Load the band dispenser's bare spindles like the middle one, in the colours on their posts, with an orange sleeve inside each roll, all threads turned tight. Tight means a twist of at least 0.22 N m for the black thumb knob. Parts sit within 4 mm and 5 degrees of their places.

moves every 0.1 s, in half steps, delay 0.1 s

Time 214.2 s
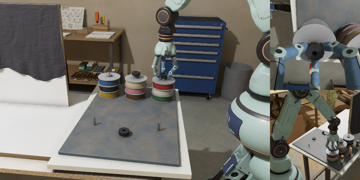C524 R533592503500600499422500562032t500475647i521513646m480512646e581464471

R500498500502558499500m512489494
R499500498500558500500t500515494i483491492m514488492
R500500500500560500500t500517493i481490491m516487491
R498500501500560500500t500518492i479488489m518485489
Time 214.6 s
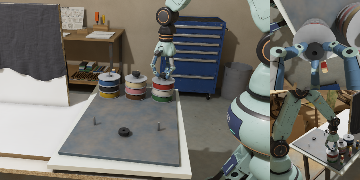C524 R533592503500600500460500592032t500475647i522512646m481512646e581464471

R497500499500558500500i478489489
R497500499500556500500
R497500499500544500500
R497498499502530499500i478491489m516483489
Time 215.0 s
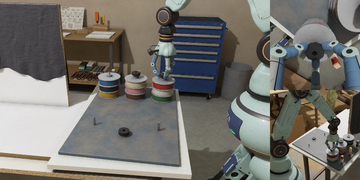C524 R533592503500600499494501600031t500476647i522511646m481513646e581464471

R498498501502522499500
R498500501500520500500i476493489m514481489
R500500500500498500500
hold
